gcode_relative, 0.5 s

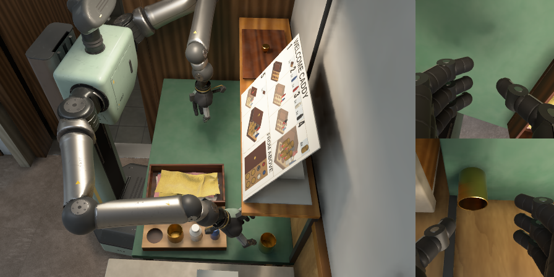R 665 -377 929, 58 24 -77, -38 93 1, 66, tips 0 -42 145, 23 41 147, 0 41 147, -23 41 147. L 414 65 972, 0 0 -100, 50 -87 0, 26, tips 0 22 145, 23 -21 147, 0 -21 147, -23 -21 146. Base. Camera 632 -901 2065, -13 61 -78, 98 20 0

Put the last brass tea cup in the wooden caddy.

T1 G91 G1 X39.3 Y-2.1 Z-21.6 A0.2 B-0.3 C-5.6 S66.2
T2 G91 G1 X0.0 Y0.0 Z0.0 A0.0 B0.0 C0.0 S26.0
